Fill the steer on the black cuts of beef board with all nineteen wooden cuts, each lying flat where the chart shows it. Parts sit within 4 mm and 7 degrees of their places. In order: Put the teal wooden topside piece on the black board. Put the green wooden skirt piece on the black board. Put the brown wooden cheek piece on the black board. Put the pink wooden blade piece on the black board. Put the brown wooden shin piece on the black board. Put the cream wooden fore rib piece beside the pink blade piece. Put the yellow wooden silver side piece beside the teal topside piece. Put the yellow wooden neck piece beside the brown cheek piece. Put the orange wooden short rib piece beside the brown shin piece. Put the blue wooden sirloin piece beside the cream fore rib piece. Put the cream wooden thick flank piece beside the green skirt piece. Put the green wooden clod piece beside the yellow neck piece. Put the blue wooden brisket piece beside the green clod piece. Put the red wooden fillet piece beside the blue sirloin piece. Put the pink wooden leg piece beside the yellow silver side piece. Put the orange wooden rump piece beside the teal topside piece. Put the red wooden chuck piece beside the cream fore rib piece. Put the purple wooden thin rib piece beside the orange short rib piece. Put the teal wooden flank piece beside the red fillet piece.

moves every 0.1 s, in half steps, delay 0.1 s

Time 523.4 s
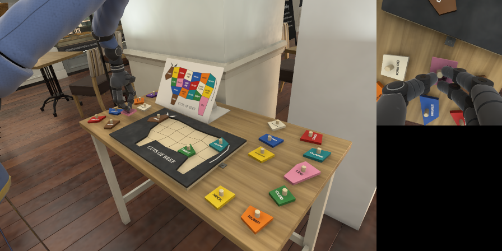C530 R413617513500600500451500413002t500486676i515513679m485507677e466471436

R534474467
R557474448
R576480436497500501500
R583488428
R582494430496502500500
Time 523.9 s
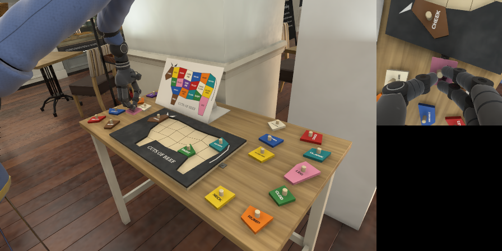C530 R426612502499600499451499413002t500486676i515513679m485507677e478475416

R578496432495502497500
R574498435495500497500e526508429
R574498435495500497500e494460440
R578496432494502499500e477436444
R582492430e487454436
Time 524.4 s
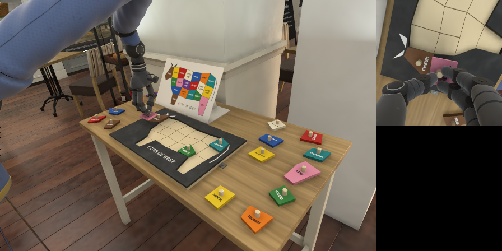C530 R445612486499600497451497413002t500486676i515513679m485507677e483475399

R584496429e504486428
R571502440498500499500e517512436
R549508457e517520459
R522520478e514524492
R505532491
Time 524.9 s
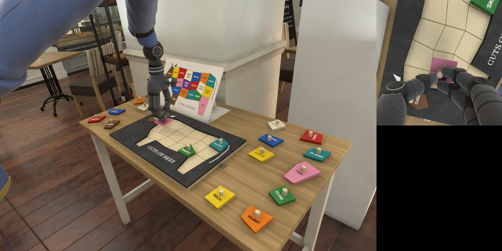C530 R464613470499600495450495413001t500486676i515513679m485507677e484471382

R499530497i500494497
R499520497
hold
hold
hold
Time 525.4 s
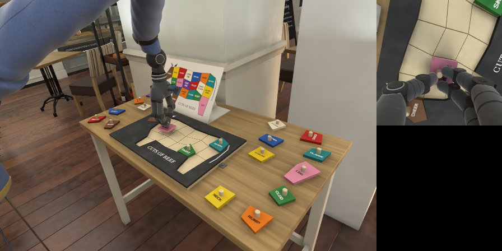C530 R465619470499600494450495413001t500486676i515513678m485507677e486474384

hold
hold
hold
R497502498
R497506498502502501500
R497510498
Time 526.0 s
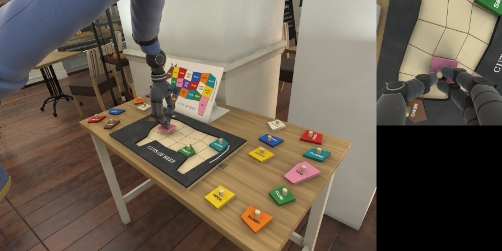C530 R464620470500600494450495413001t500486676i515513678m485507677e486474384

R498510499
R498510499
R498508499
hold
R498500499
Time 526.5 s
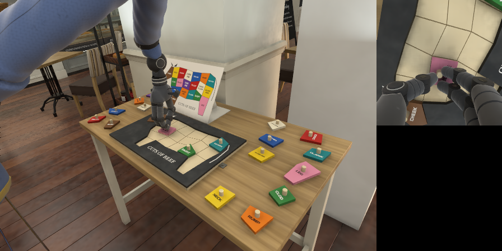C530 R464623470499600495450495414001t500486676i515513678m485507677e487477384

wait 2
Rt500502500i500495499
Rm500501500
Rt500501500i500496499
Ri500499499m500501500
Rt500499499i500501499
Rt500498500i500502500m500502500
Rt500496500i500503500m500503500
Rt500495500i500504500m500505500
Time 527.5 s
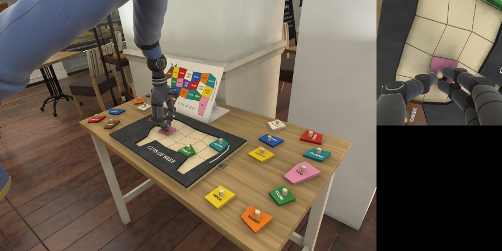C530 R464623470499600495450495414005t500484676i515515678m485508677e487477384

Rt500491500i500508500m500513501
Rt500491500i500506500
Rt500496500
Ri500501500
R499494497t500502500
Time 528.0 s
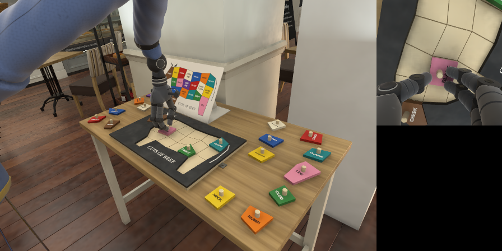C530 R464623470499600495450495414024t500475676i515522678m485521678e487477384

R499482497
R496468500
R484450504501496498500
R466442510500492500500
R437454520500484500500
